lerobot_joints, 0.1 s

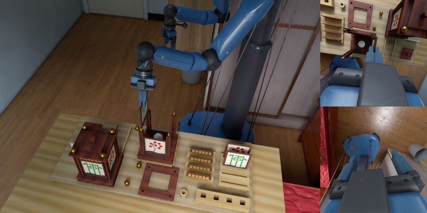R joints 2 -19 128 0 -109 -3, 310 -225 983, 0 0 -100, 0 -100 0, 94. L joints 0 29 89 -18 -107 51, 626 285 1101, 18 29 -94, 85 -53 0, 4. Torso joints 827. Base. Camera 829 1082 1940, -23 -65 -72, -94 33 0
{"right_j1.pos": 2.4, "right_j2.pos": -18.9, "right_j3.pos": 128.3, "right_j4.pos": -0.1, "right_j5.pos": -109.0, "right_j6.pos": -2.5, "right_grip.pos": 100, "left_j1.pos": 0.5, "left_j2.pos": 29.0, "left_j3.pos": 89.4, "left_j4.pos": -17.7, "left_j5.pos": -106.6, "left_j6.pos": 50.8, "left_grip.pos": 4, "t1.pos": 827.1, "forward.pos": 0.0, "left.pos": 0.0, "turn_left.pos": 0.0}

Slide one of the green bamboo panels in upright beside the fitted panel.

{"right_j1.pos": 2.4, "right_j2.pos": -18.9, "right_j3.pos": 128.2, "right_j4.pos": 0.0, "right_j5.pos": -109.0, "right_j6.pos": -2.5, "right_grip.pos": 100, "left_j1.pos": 0.4, "left_j2.pos": 28.3, "left_j3.pos": 88.4, "left_j4.pos": -17.6, "left_j5.pos": -104.9, "left_j6.pos": 51.4, "left_grip.pos": 0, "t1.pos": 827.1, "forward.pos": -0.1, "left.pos": 0.1, "turn_left.pos": 0.0}
